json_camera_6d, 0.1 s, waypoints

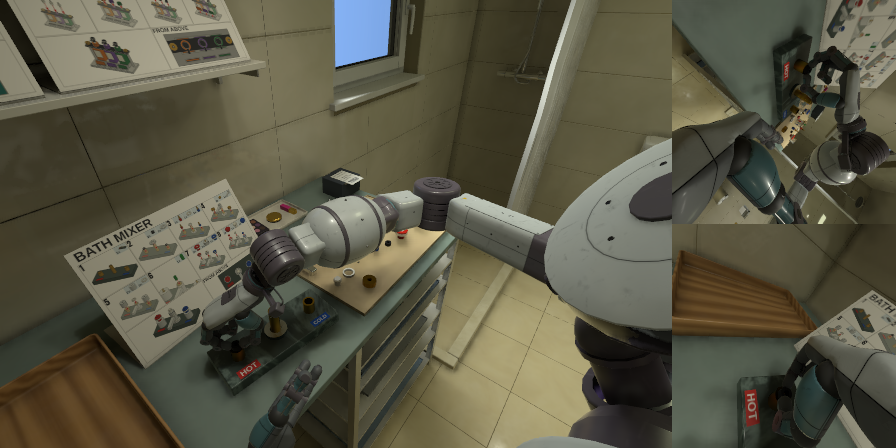R -221 267 752, 2 83 56, -99 7 -7, 6, tips 24 37 133, 27 72 135, 8 54 86. L -52 254 575, 50 -82 27, 3 -29 -96, 119, tips 21 14 152, 30 -130 154, 6 -130 154. Base. Camera 1504, -1 -83 -56
{"right": {"position": [-0.221, 0.267, 0.752], "rotation": [0.102, 0.556, -0.825, -0.995, 0.072, -0.075], "gripper": 0.006, "thumb": [0.024, 0.037, 0.133], "index": [0.027, 0.072, 0.135], "middle": [0.008, 0.054, 0.086]}, "left": {"position": [-0.052, 0.254, 0.575], "rotation": [-0.863, -0.489, 0.127, 0.026, -0.294, -0.955], "gripper": 0.119, "thumb": [0.021, 0.014, 0.152], "index": [0.030, -0.130, 0.154], "middle": [0.006, -0.130, 0.154]}, "base": [0.000, 0.000, 0.000]}

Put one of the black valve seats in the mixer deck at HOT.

{"right": {"position": [-0.221, 0.270, 0.754], "rotation": [0.102, 0.556, -0.825, -0.995, 0.072, -0.075], "gripper": 0.002, "thumb": [0.024, 0.039, 0.132], "index": [0.027, 0.070, 0.134], "middle": [0.008, 0.054, 0.086]}, "left": {"position": [-0.052, 0.255, 0.575], "rotation": [-0.867, -0.485, 0.113, 0.034, -0.284, -0.958], "gripper": 0.119, "thumb": [0.021, 0.014, 0.152], "index": [0.030, -0.130, 0.154], "middle": [0.006, -0.130, 0.154]}, "base": [0.000, 0.000, -0.001]}
